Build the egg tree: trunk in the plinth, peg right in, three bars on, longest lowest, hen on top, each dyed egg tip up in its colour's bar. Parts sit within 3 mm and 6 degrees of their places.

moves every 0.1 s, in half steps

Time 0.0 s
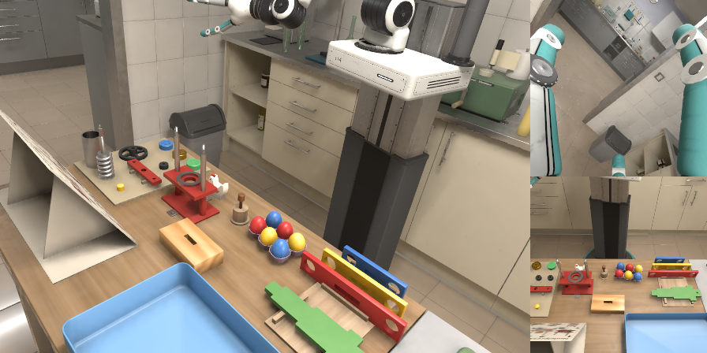C531 R469545550421507560561515578158t500410647i585472647m553573647r447573647l415472647e567455537

R502498502
R504500492498500500500t500504500i496501500m498497500r502497500l504501500
R510504476494500498500t500507500i493502500m496494500r504494500l507502500
R520508448488502494500t500510500i491503500m494492500r506492500l509503500
R531510418482504492500t500510500i490503500m494492500r506492500l510503500
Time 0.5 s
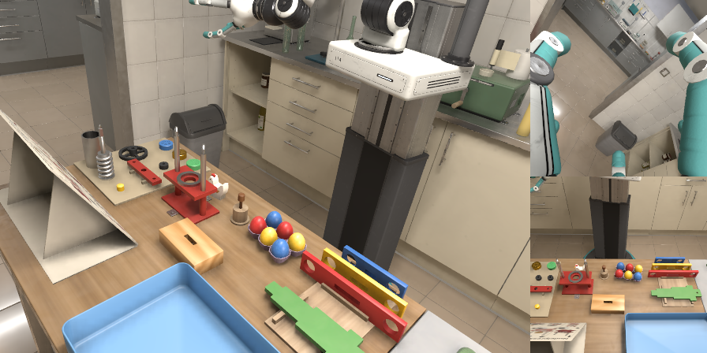C531 R472546541421513560562518576146t500419647i577475647m548566647r452566647l423475647e569455536

R539514396476504488500t500509500i490503500m494491500r506491500l510503500
R541516388474504486500t500506500i490504500m494491500r506491500l510504500
R543516386474506486500t500505500i490504500m494491500r506491500l510504500
R545516384474506484500t500505500i490504500m493491500r507491500l510504500
R545518384474506482500t500506500i496501500m497497500r503497500l504501500
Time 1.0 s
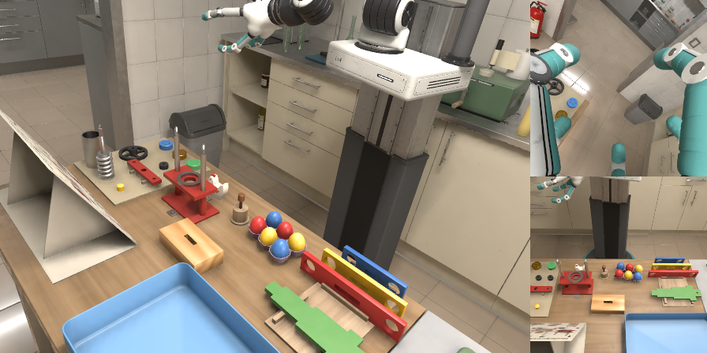C531 R483552510427536558568527568118t500429647i562480647m538553647r462553647l438480647e573455529

R543516386474506482500t500508500i496501500m497497500r503497500l504501500
R543516386474506482500t500503500i499500500m500499500r500499500l501500500
R545516386476506482500t500506500i485505499m491487499r509487499l515505499
R545516386476506480500t500498500i499500500m500499500r500499500l501500500
R545516386476506478500t500502500i501500500m500501500r500501500l499500500
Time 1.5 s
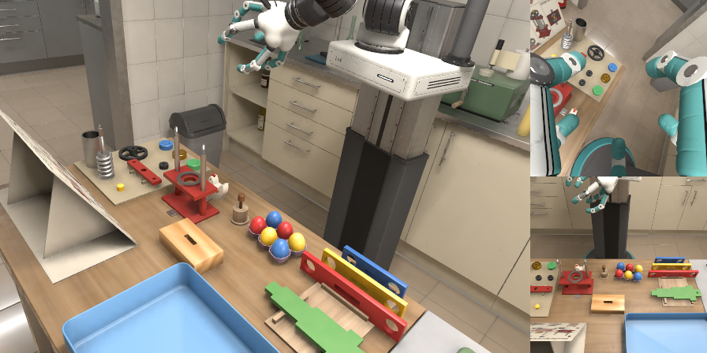C531 R496557478438559552576529558104t500435647i555482647m534546647r466546647l445482647e573458518

R545516386476506478500t500504500i498501500m499499500r501499500l502501500
R545516386478506478500t500503500i502499500m501502500r499502500l498499500
R543514386478506478500
R543514386478506478500
R545516386478506476500
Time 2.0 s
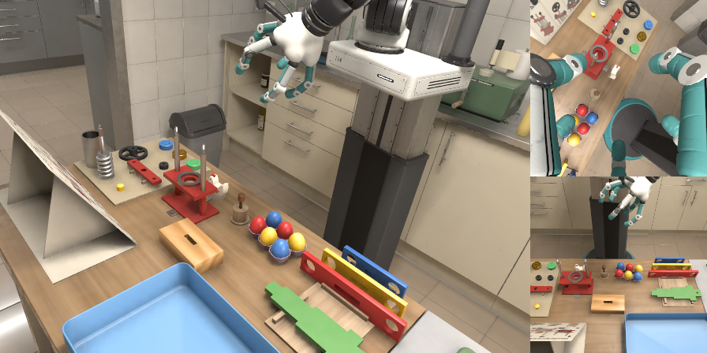C531 R508562445455579541585524548107t500438647i558481647m536549647r464549647l442481647e572465505

R545516388478504476500
R543516388478502476500
R543516388478502476500
R543516386478502476500
R545516386476502474500
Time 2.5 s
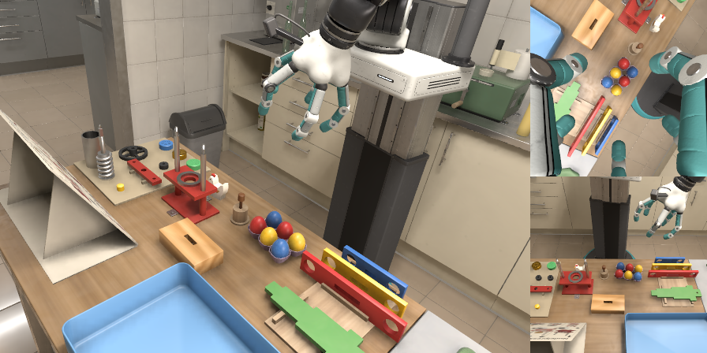C531 R521568413475593525590513542107t500438647i558481647m536550647r464550647l442481647e570477491

R545518388476502474500
R543518388476500476500
R543518392476498476500
R541516398476496476500
R533512418480498482500
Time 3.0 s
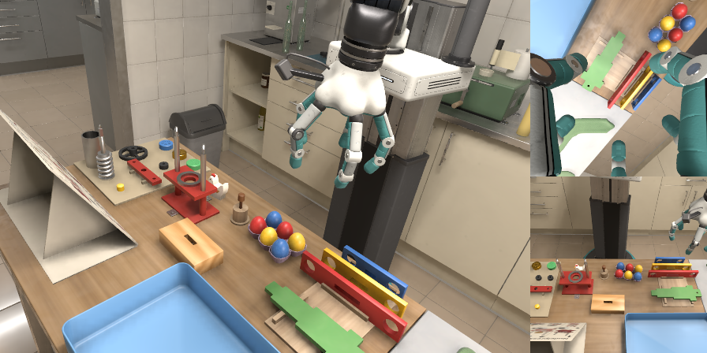C531 R533573383496600506591502542107t500438647i558481647m536550647r464550647l442481647e567495477

R522508444484498488500
R512502472490498492500
hold
R500498502
hold
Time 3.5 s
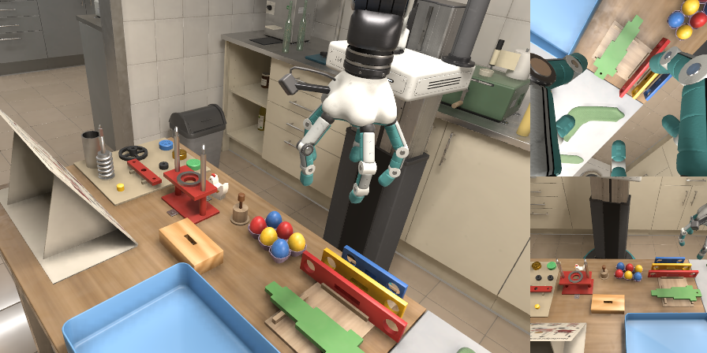C531 R536574377500600500590500543107t500438647i558481647m536550647r464550647l442481647e567501474

hold
B501495500
B503482500
B506467500
B507457500
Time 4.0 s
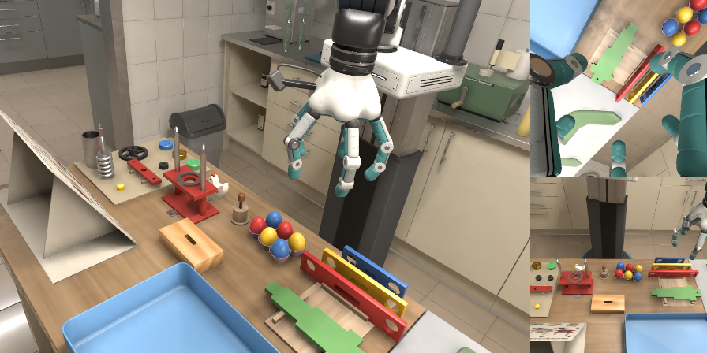C531 R529574383500600501590500543107t500438647i558481647m536550647r464550647l442481647e562501479

B507457500
B506466501
B503483501
hold
hold
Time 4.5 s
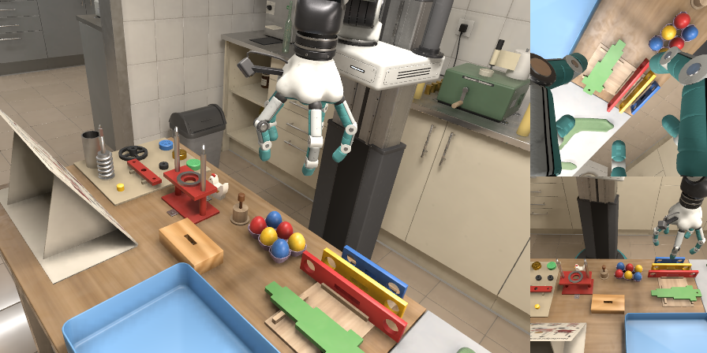C531 R521574392500600500590500543107t500438647i558481647m536550647r464550647l442481647e552502489

hold
hold
hold
hold
hold
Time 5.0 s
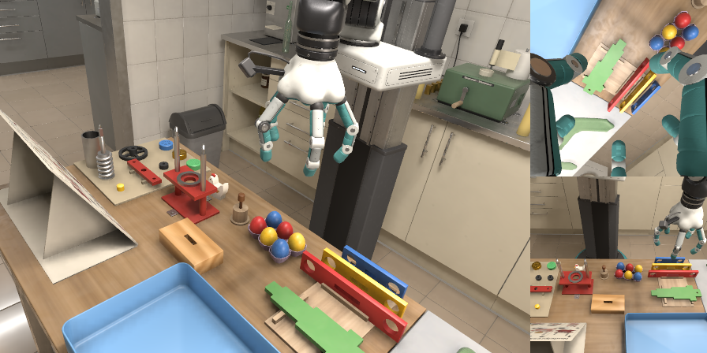C531 R521574392500600500590500543107t500438647i558481647m536550647r464550647l442481647e552501489

hold
hold
R500504506e500512498
R498512506e500522498
R500522504e500532496
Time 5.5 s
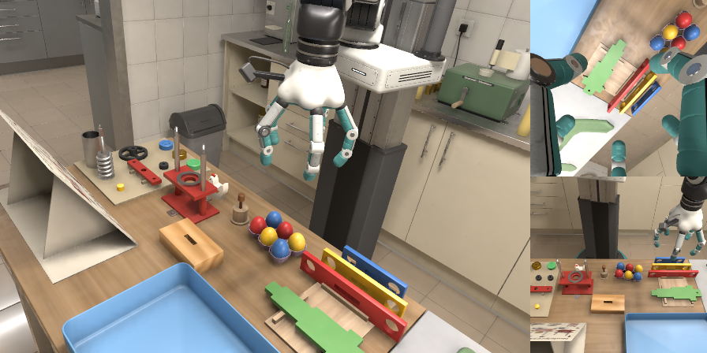C531 R521576392500600500590500543107t500438647i558481647m536550647r464550647l442481647e552503489

R502530504e500540496
R502538504e500546496
R500544504e500548496
R500542504e500546496
R500540506e500546498
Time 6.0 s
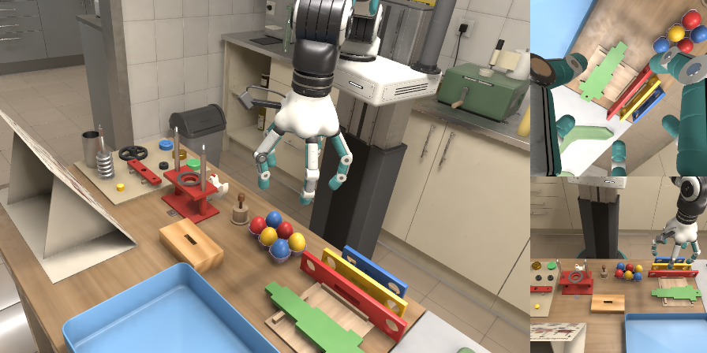C531 R521588392500600500590500543107t500438647i558481647m536550647r464550647l442481647e552513489

R502538504e500548498
R502538504e500548496
R502536504e500546496
R500538504e500546498
R500536504e500546498
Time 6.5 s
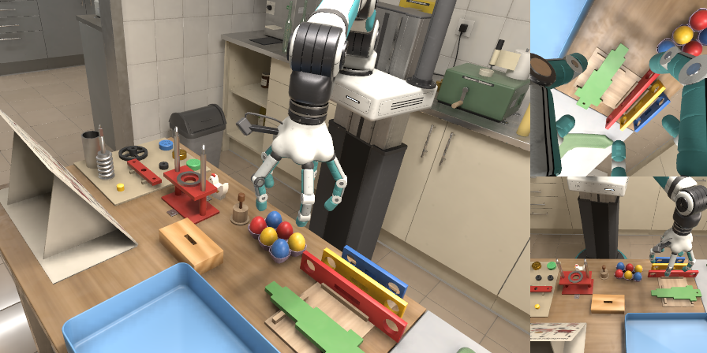C531 R521599392500600500590500543107t500438647i558481647m536550647r464550647l442481647e552524489

R500536504e500546498
R500534504e500546498
R502538504e500548498
R502538504e500548498
R502536504e500548498
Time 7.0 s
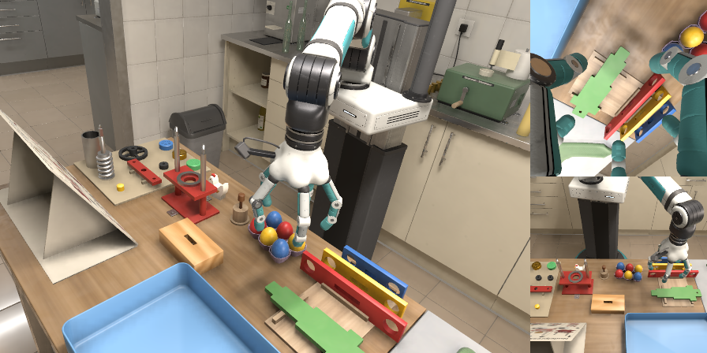C531 R521608392500600500590500543107t500438647i558481647m536550647r464550647l442481647e552535489

R500538504e500548498
R500542504e500548496
R500540504e500546496
R500534504e500544498
R500532504e500544498
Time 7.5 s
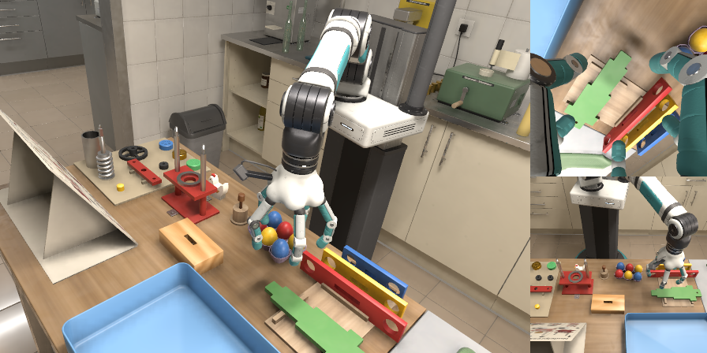C531 R521620392500600500590500543107t500438647i558481647m536550647r464550647l442481647e552545489

R502534504e500546498
R502540504e500548498
R502538504e500548498
R500540504e500548496
R500538504e500548496
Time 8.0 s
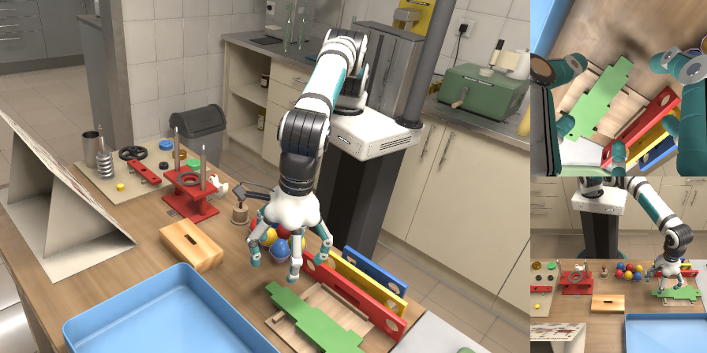C531 R521630392500600500590500543107t500438647i558481647m536550647r464550647l442481647e552556489

R500538504e500548496
R500536502e500546498
R500534504e500544498
R502526504e500544498
R502516504e500536498
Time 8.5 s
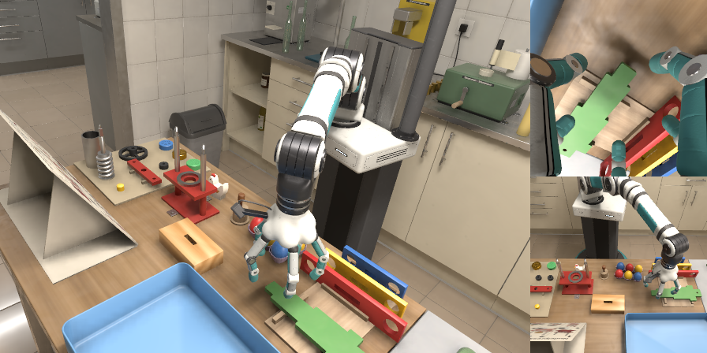C531 R521640392500600500590500543107t500438647i558481647m536550647r464550647l442481647e552567489

R502506502
R500502504
R500500504
hold
hold
hold
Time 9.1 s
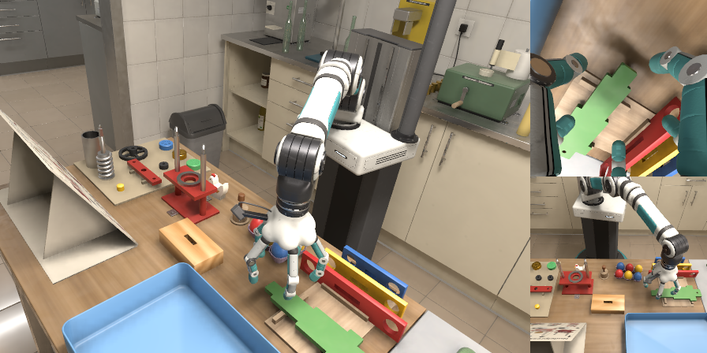C531 R521641392500600500590500543107t500438647i558481647m536550647r464550647l442481647e552569489

R502506502
R504516500
R506530498
R506538498
R506544498
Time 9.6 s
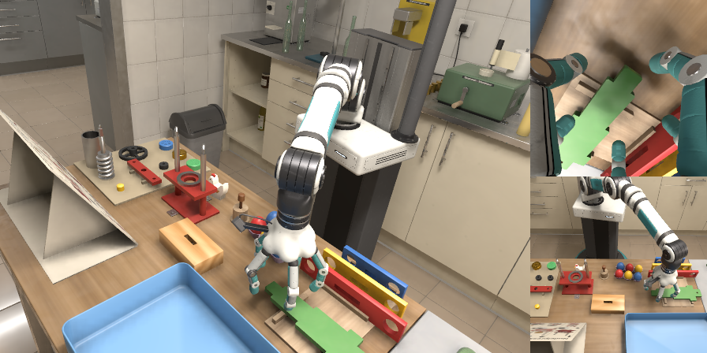C531 R522647391500600500590500543107t500438647i558481647m536550647r464550647l442481647e552571488

R506544498498498500500
R504538500
R502530502
R502520504
R502510504t500501500i499500500m499499500r501499500l501501500
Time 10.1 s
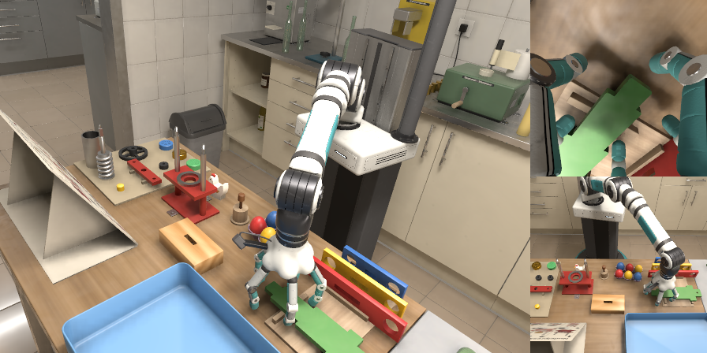C531 R523657391500600500590500543107t500438647i558481647m536550647r464550647l442481647e552574487

Rt500505500i496502500m497496500r503496500l504502500
R500498502t500508500i492503500m495493500r505493500l508503500
Rt500510500i490503500m494491500r506491500l510503500
Rt500511500i489503500m493491500r507491500l511503500
Rt500511500i489504500m493490500r507490500l511503500
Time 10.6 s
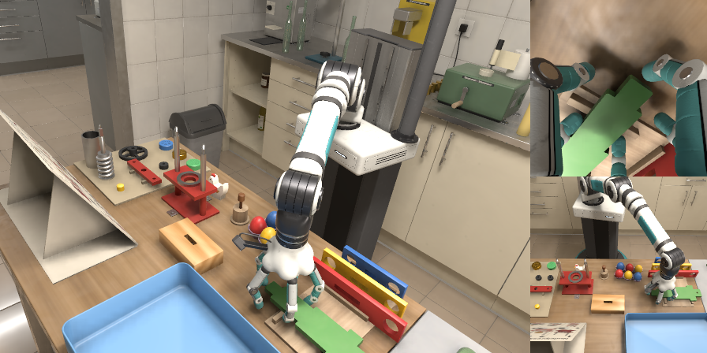C531 R523658390500600500590500543083t500450647i548484647m529540647r471541647l452484647e552575487

Rt500512500i488504500m493490500r502497500
Rt500512499i488504499m493490499r498501499l498500499
Rt500512499i500500499m493490499
Rt500511499m493490499
Rt500511500m493490500l499501500
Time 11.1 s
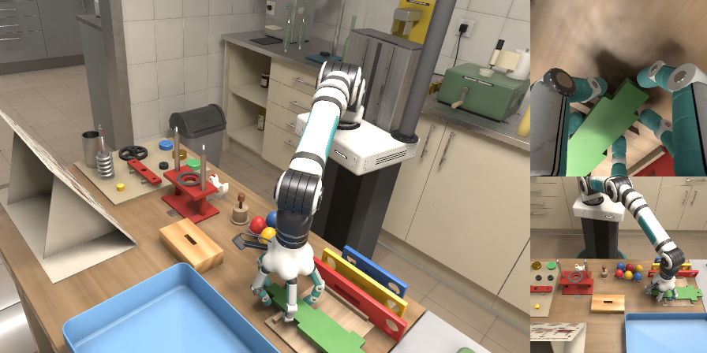C531 R523658390500600500590500543060t500468646i543486647m519526646r471542646l452483646e552575487

Rt500508500i499500500m495494500
Rt500502498i490503498m498497498r505492499l508503499
Rt500506495i480506495m493491493r511484496l518506496
Rt500511493i475508491m489485489r516477493l526509493
Rm490487491r511481494l521510494
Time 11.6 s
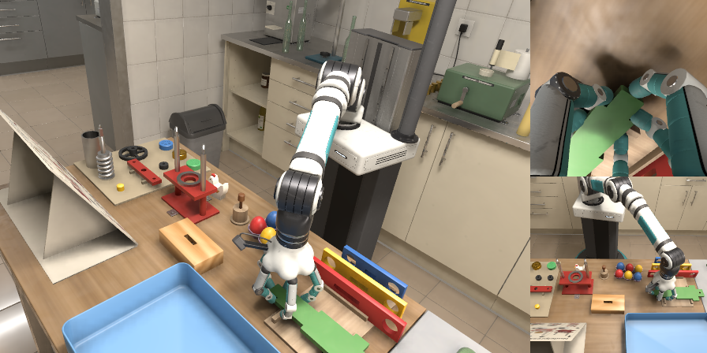C531 R523658390500600500590500543043t500477643i530490644m513517642r477537645l460483645e552575487

Rt500506497i487505494r509482494l518510494
Ri489504496m496491495l514512495
Rr505483495l512513495
hold
Rm497490495r504483495l512514495
hold
Rm498490495
Rr504482495l512515495
hold
R500492504m498489495
R500484504r503482495l511516495
R500472504
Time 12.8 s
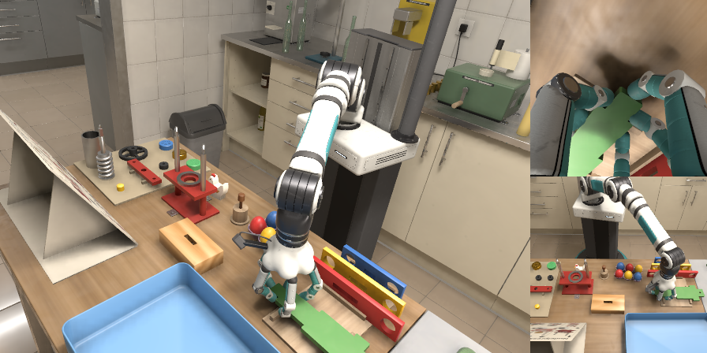C531 R523656390500600500590500543039t500478642i528490643m511516641r481536645l464482645e552574487

R498462504498500502500m498489495
R486452508496496508500m499489495r502481495l511516495
R470442514492492516500
R444434522488484530500r501481495l511517495
R424430531484478540500i490505495
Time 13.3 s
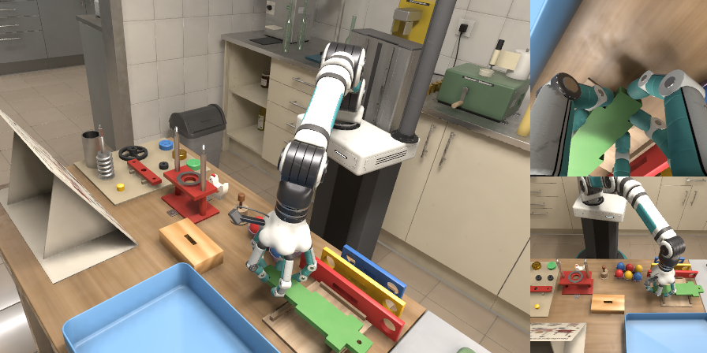C531 R515644393487599494586514549039t500478642i528490643m512516641r481536645l463482645e554562492

R412428537484472546500
R408430541484468550500m499489495r500481494l511517494
R406432541486464552500r500480494
R408434541488462552500l511518494
R408434541492460552500r499480494
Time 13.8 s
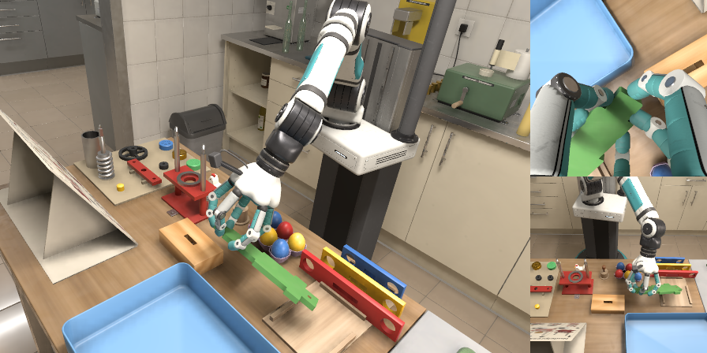C531 R490625402451583473553553566039t500478642i528490643m512516641r481536645l463482645e556541510

R410436539496458552500i490506495
R412438539500458550500m500489495
R416442537504460548500
R424446535508462544500r498479494
R432450533512464540500
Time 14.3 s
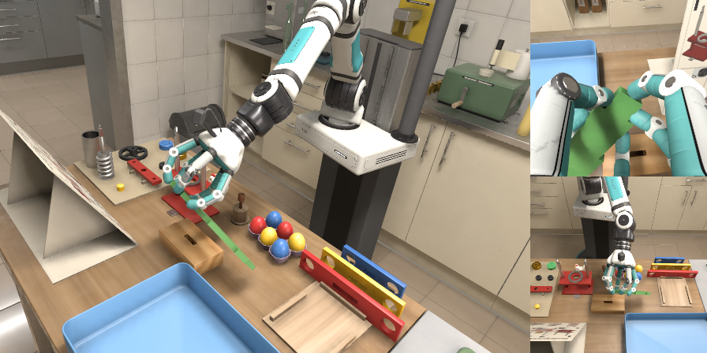C531 R469611410434559453502564577039t500478642i528490643m512515641r481536645l463482645e553532523

R440456529512468536500l511519494
R446462524512472532500
R454470522514474528500
R458476520514478524500r497478494
R470486516512484516500
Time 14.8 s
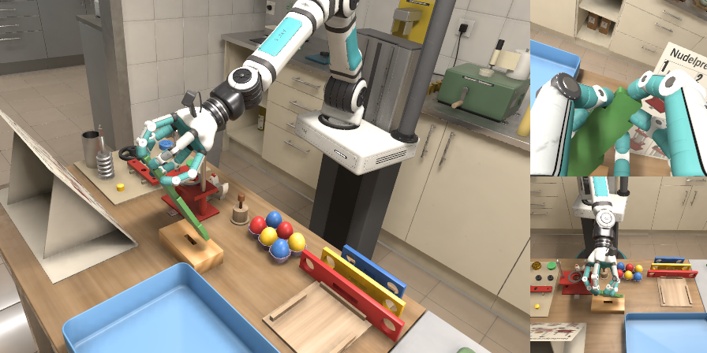C531 R453600416434545441461546580039t500478642i528490643m512515641r480536645l463482645e550530529

R482494512508490510500t501505498
R492498508t501505498m500488495l511520494
R498498506500500502500t501505498
Rt501505498
Rt501505498
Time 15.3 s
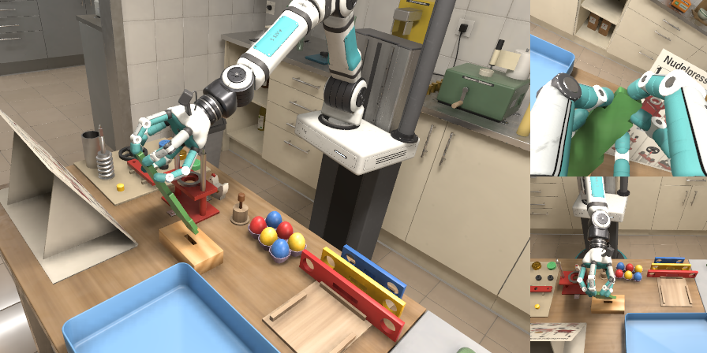C531 R450600418434545440455541579039t500478642i528490643m513515642r480536645l463482645e549530530

Rt501505498r496477494
Rt501505498
R500496504t501505497
R500496506t501505497l511521494
R500496506t501505497i491506496
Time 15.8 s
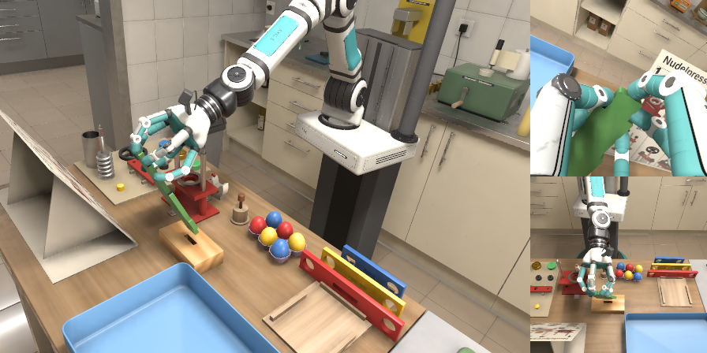C531 R450600418434545440455541579039t500478642i528491643m513515642r480535645l463482645e549530530

Rt501505498
Rt501505498
Rt501505498
R500500504t501505498r496477494
R500502504t501505497m499489494l510522493
R500508504498500500500t501505497
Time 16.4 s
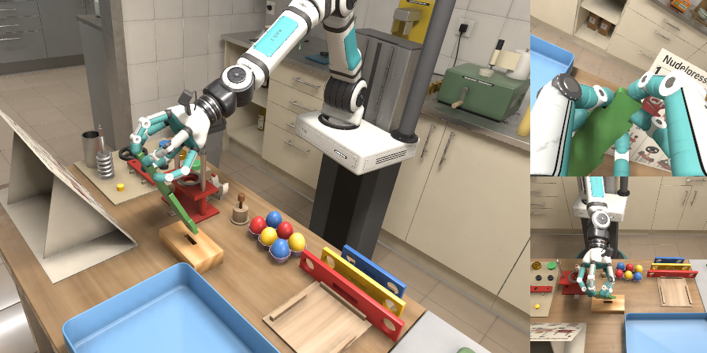C531 R450600418434545440455541579039t500478642i528491643m513515642r480536645l463482645e549530530

R498518504t501505497r495476493
R500522504498500500500t501504498
R500518502t501504498i491505496m498489495
R502510502t501504497r496476493
R500506502t501505497i492505496
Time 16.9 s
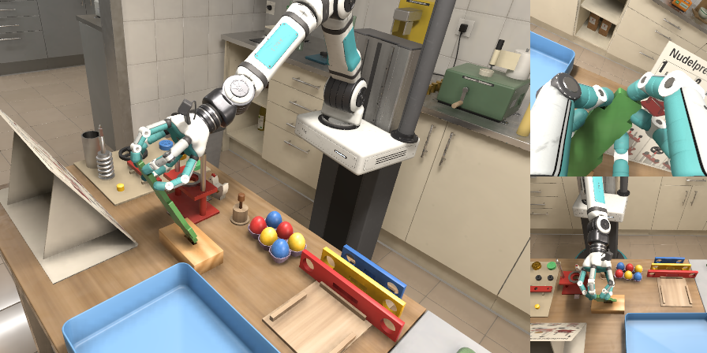C531 R450605418434544439455542579040t500478642i527491643m513515641r479536645l462482645e548532528

Rt501505498
R496500502t501505498l512523493
R494500500t501505498
R494498500498502500500t501505497l511523493
R498496506496502504500t501505497
